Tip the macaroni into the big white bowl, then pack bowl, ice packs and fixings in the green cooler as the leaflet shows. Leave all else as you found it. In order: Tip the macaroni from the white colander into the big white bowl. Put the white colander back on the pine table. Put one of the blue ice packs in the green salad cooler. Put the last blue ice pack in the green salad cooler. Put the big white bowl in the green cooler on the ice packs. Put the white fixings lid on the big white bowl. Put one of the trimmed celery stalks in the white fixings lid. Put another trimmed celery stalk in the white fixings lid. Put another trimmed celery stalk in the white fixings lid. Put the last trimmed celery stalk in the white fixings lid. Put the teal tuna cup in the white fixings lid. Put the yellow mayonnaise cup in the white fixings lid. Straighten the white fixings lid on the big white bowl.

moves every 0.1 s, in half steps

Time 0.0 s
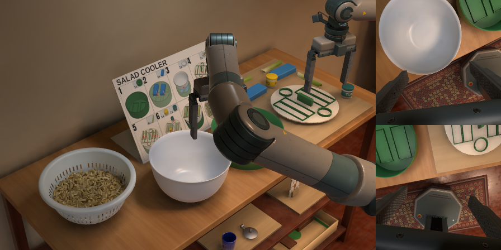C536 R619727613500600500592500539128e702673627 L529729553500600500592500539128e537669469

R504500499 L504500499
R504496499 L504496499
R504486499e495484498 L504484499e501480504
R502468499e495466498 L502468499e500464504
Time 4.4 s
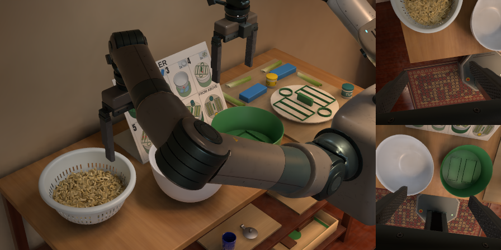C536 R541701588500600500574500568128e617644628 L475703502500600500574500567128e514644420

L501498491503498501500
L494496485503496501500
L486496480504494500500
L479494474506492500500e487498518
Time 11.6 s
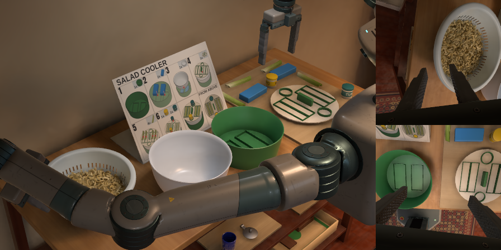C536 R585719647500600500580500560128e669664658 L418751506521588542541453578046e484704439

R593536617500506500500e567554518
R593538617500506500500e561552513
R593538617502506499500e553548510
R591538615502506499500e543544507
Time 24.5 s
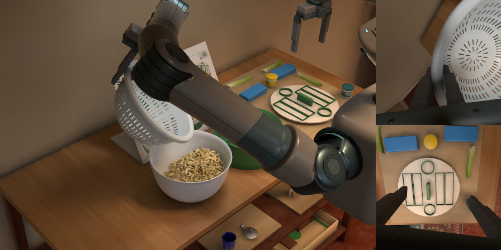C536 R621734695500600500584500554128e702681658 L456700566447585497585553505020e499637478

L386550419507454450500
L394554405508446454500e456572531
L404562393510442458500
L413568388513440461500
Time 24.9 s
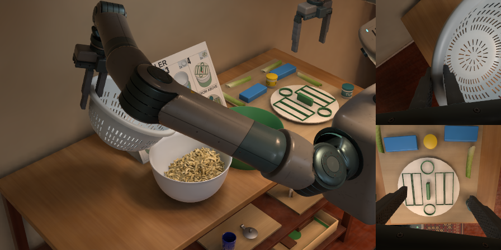C536 R621734695500600500584500554128e702681658 L438710550476597489590526536020e491649474

L428576384516440464500
L441584388520440467500e460592491
L458596400521446471500e465592486
L471604417521454475500e469590486
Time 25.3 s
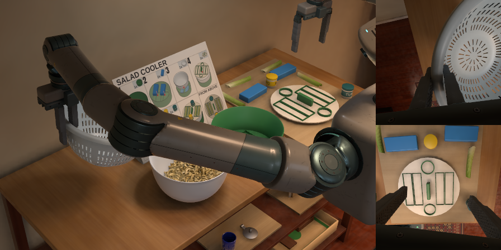C536 R621734695500600500584500554128e702681658 L427726532498600497575503566020e486663464

L479610433520462480500e476582488
L485612444521468481500
L489612449519470482500
L490610450519470482500
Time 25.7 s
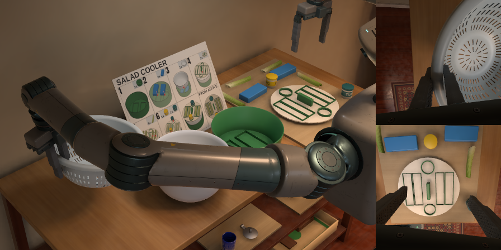C536 R621734695500600500584500554128e702681658 L424745522509599509559487580020e483676453

L489602455518472485500
L492588460518476487500
L494570468515482490500e490538523
L497552475512486491500e490528531
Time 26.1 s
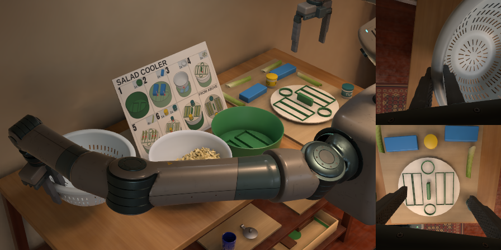C536 R621734695500600500584500554128e702681658 L422761516514597521546475585020e483686447

L501530485e490518540
hold
hold
hold
L505496496500500500500
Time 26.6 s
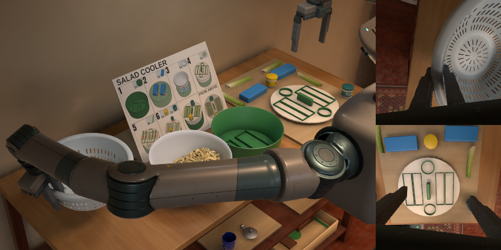C536 R621734695500600500584500554128e702680658 L421764515515596522544473586020e483688446

hold
hold
L506498498503500501500
hold
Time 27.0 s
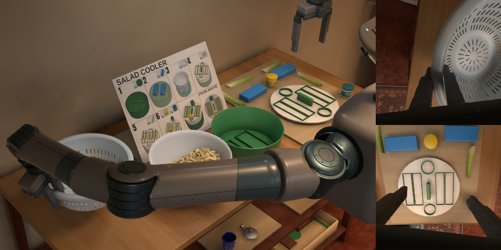C536 R621734695500600500584500554128e702680658 L421764515514597522544474586020e483688445

L506506498
L504520499503500501500
L500540500504500500500
L498552501505500502500
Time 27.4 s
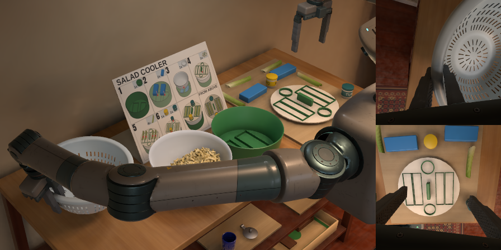C536 R621734695500600500584500554128e702680658 L421768515513596523544473586020e483689445

L498554501505500502500
L500552500506500504500
L502544499
L504536499
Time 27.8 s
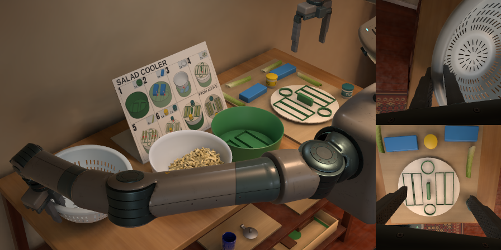C536 R621734695500600500584500554128e702680658 L420777516512596526545472585020e483694445

L504524499
hold
hold
L503518497
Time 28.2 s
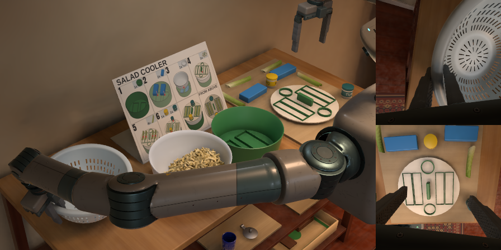C536 R622734695500600500584500554128e702680659 L420778515513595528544469584020e483695445

hold
hold
L503518497493498505522
hold
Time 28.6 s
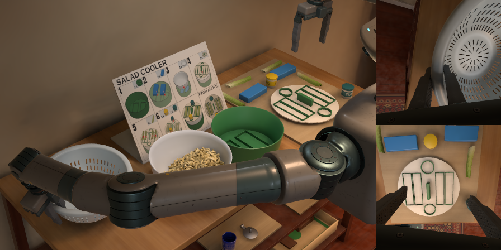C536 R622734695500600500584500554128e702680659 L420779515513595527544470585038e482695445

hold
L504502499497500503500
L505488492
L502470489
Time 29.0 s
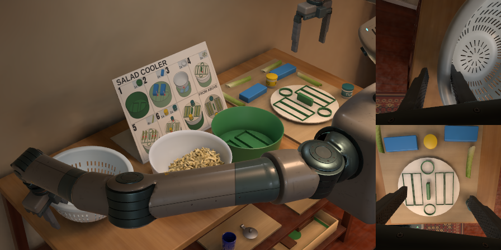C536 R621734695500600500584500554128e702680658 L420780515511596526545472585042e483695445

L498448484e490484542
L497426480
L495410476
L499400475
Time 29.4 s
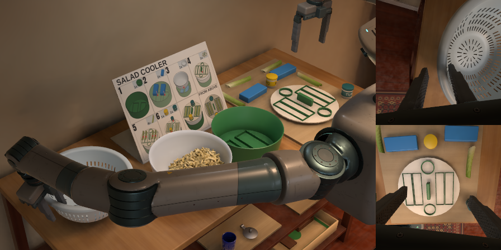C536 R621734695500600500584500554128e702680658 L418767512511596526545472585042e484691443

L519408482498496501500
L557428498496492500500e503472503
L597450515494490500500e507476489
L625468526492490501500
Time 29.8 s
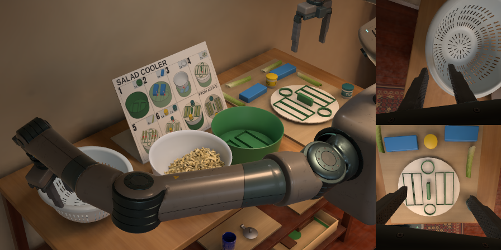C536 R621734695500600500584500554128e702681658 L428755513509597524541474588042e487687435

L639478529492490501500
L644484529492488501500
L640486531493488498500
L635488528495490498500e494484517
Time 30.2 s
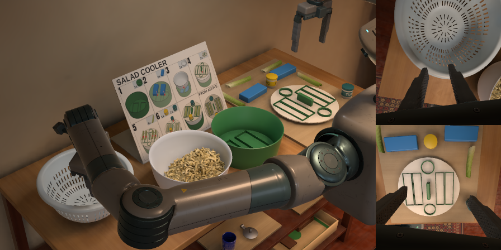C536 R621734695500600500584500554128e702681658 L452752519505598520535479591042e491688426

L623490526495490498500
L608492521495492498500
L590494517495494498500
L571494514497496497500
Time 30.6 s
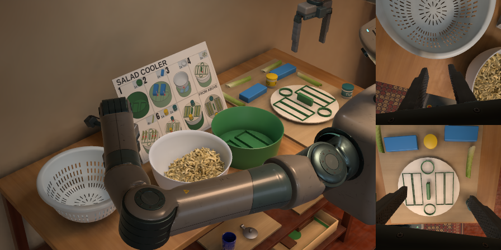C536 R621734695500600500584500554128e702680658 L469750523504598517530482594042e492688425

L550496509
L529498504499498498500
hold
hold
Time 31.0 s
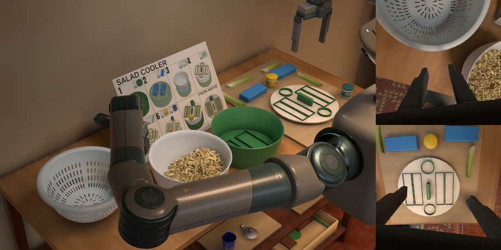C536 R621734695500600500584500554128e702680658 L474750524505599517529483594042e492687426

hold
hold
hold
L503500497
L502500495
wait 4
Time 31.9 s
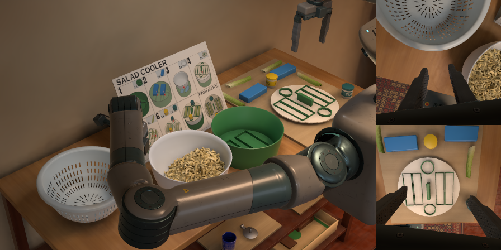C536 R621734695500600500584500554128e702680658 L474750524505599517529483594042e492687425

B500493503
B500481509
B501467516
B501455522
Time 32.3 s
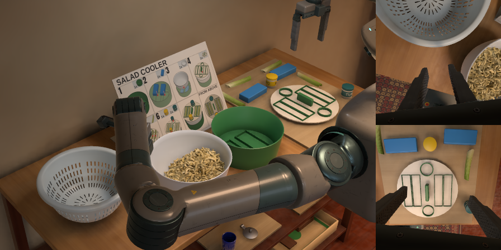C536 R621734699501600501583499556128e704681665 L478750523505598517527482595042e499687427

B502445526
B502440529
B502440529
B502443528
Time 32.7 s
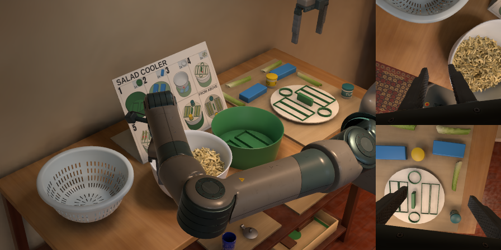C536 R624734716500600500578500563128e707681687 L495749529503599517519483597042e523687433

B501449525
B500459521
B500472515
B500486507
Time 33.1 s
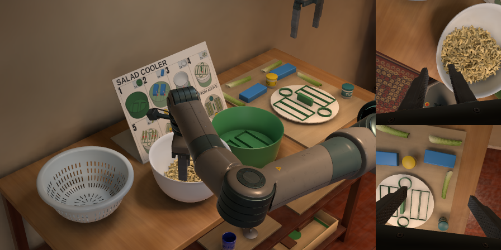C536 R624735727500600500574500568128e708680704 L507749533502599517513483598042e541687438

hold
hold
hold
hold
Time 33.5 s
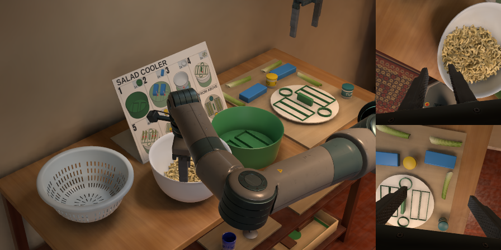C536 R623734727500600500573500568128e708680705 L507750532502598517512483598042e541687439

hold
hold
hold
R485510484500514500460 L500502496
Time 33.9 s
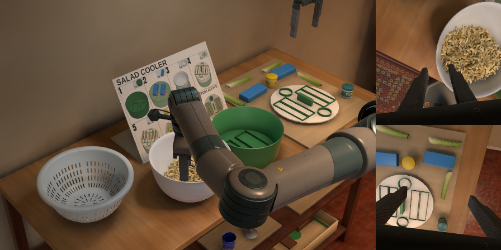C536 R623734727500600500574500568128e709681705 L507750533502599517513483598042e541687439

R469524475500528500460
R448542464500546500460
R434552454500560500469
R422560446500570500500
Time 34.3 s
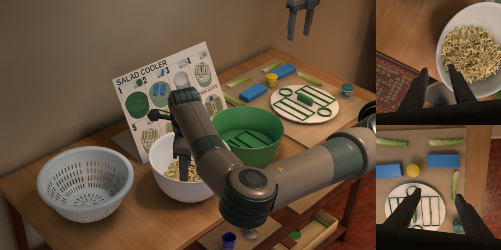C536 R616740723500600500587500549064e703681705 L507750533502599517513483598042e541687439

R416564442501576502500
R414566441501578502500e388514497
R413566439501580502500
R413566439501580502500
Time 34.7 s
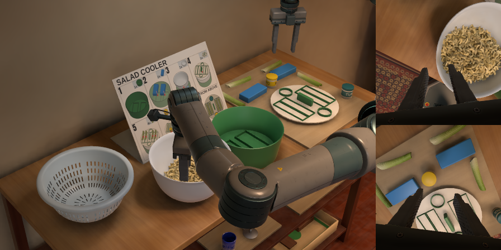C536 R601752713500600500600500504064e689683705 L507750533502599517513483598042e541687439

R414566441501578502500
R414564443501576502500
R419562445501574502500
R427556448501568502500
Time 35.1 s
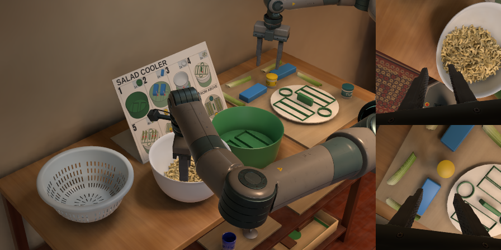C536 R586763704501600500591500459064e674686703 L507750533502599517513483598042e541687439

R438550455501558502500
R450540463501546502500
R462530472501536502500e428524478
R478516482501522502500e444518483
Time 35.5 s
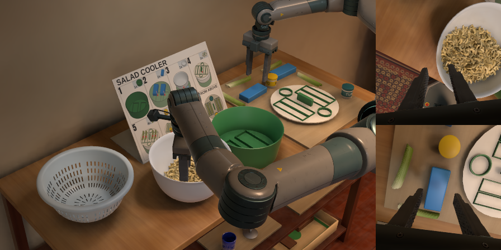C536 R576771697501600501574500433064e663689701 L507750533502599517513483598042e541687439

R490508491e458512486
hold
L503500497
hold
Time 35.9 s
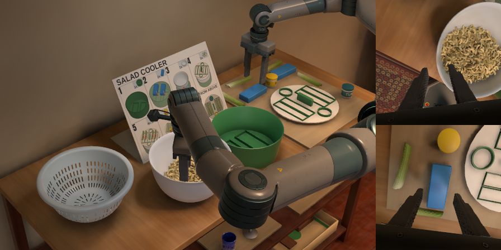C536 R574772696500600501571501430064e662689700 L507750533502599517513483598042e541687439

hold
hold
R502500495
R504500494
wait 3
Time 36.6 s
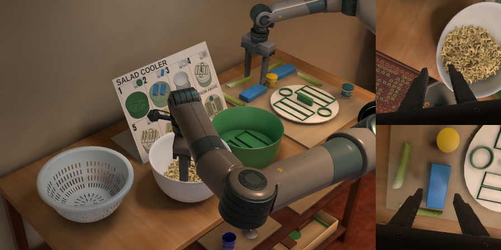C536 R575772696500600501572501430064e662689700 L507750533502599517513483598042e541687439

R503512501497502499500
R504528505
R503548503
R504558500
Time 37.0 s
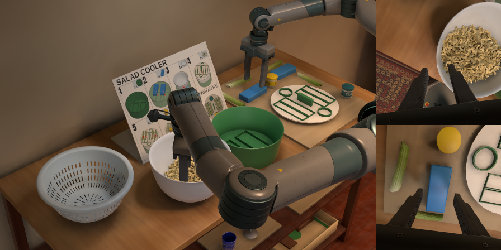C536 R575777697500600499571499430064e662691700 L507750533502599517513483598042e541687439

R504558499
R503554497
R501544497
R503534497
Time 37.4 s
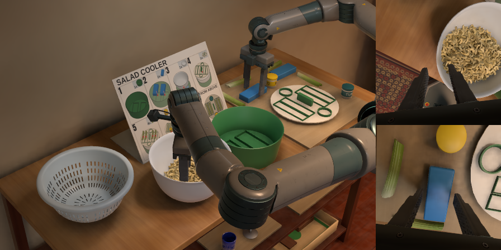C536 R575786697501600499571499429064e661696700 L507750533502599517513483598042e541687439

R501520497
R501510497501500502460
R501504497500500500460
R503502497500500500460
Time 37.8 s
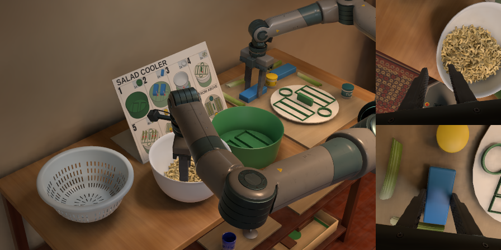C536 R575787697500600499571499429050e661698700 L507750533502599517513483598042e541687439

R503500497500500500490
R503498497500500500490
R503480497500500500490
R502454495
R497422486500494500500
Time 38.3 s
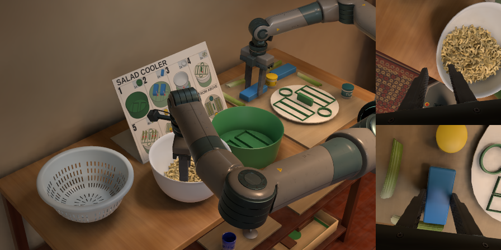C536 R575785697500600499571499430050e661696701 L507750533502599517513483598042e541687439

R493400471500486500500
R485404431500466500500
R474418392500446500500e436468471
R466436365500434500500e419470462
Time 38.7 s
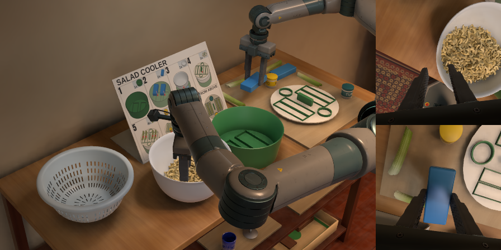C536 R573769687500600499582500443050e659688699 L507750533502599517513483598042e541687439

R465442355500428500500
R463454351500428500500
R464464349500426500500
R463478345500428500500
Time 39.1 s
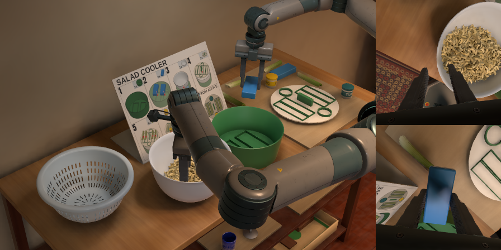C536 R566760662500600500599500483050e647682693 L507750533502599517513483598042e541687439

R463490345500426500500
R462496343498428501500
R463500345498428501500e396514424
R465500351498430501500
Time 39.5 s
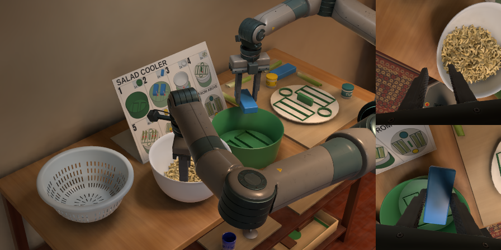C536 R559759636500600500596500527050e632682682 L507750533502599517513483598042e541687439

R467500361498434501500
R472500380498442501500
R478502401500452500500
R485504427500466500500
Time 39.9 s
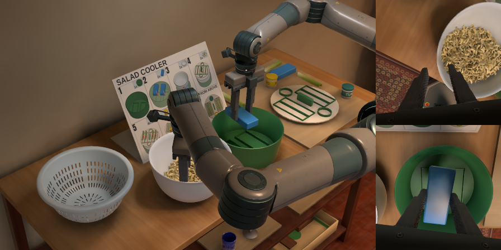C536 R554759614501600500580500559050e618682669 L507750532502599517513483598042e541687439

R491506448500478500500
R497506469499488503500
hold
hold
